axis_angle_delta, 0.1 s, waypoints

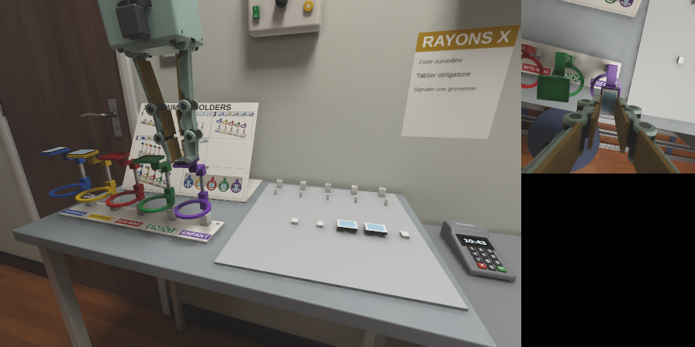R 492 -132 196, 5 -7 -100, 10 -99 8, 23. Camera 135 -400 284, 90 30 -31, 31 -95 -1

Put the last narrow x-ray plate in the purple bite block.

position: -0.1 -0.1 -0.1; rotation: 0.88 -0.42 0.23 1.9; gripper: 3.7
